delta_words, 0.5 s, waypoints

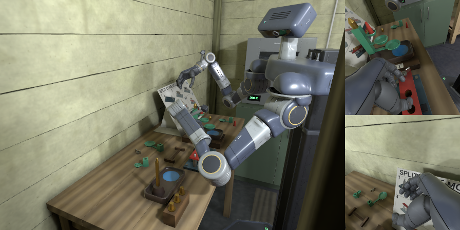R 70 265 1230, -17 71 -69, -97 -1 23, 44, tips 15 17 124, 21 76 126, 4 77 126, -12 77 122, -27 79 109. L 138 465 927, 37 92 -10, -28 0 -96, 23, tips 15 -19 124, 17 -70 125, 6 -43 74, -10 -41 66, -22 -39 59. Base. Camera 547, 0 34 94, 100 1 0

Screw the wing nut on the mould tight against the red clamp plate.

R left 1 down 1 away 1 tipaway 0 open 1t500500500i500500500m500501500r500500500l500500500 L right 17 down 3 away 28 ccw 1 open 2t500500500i497495501m500499500r500499499l500500499 B504503496
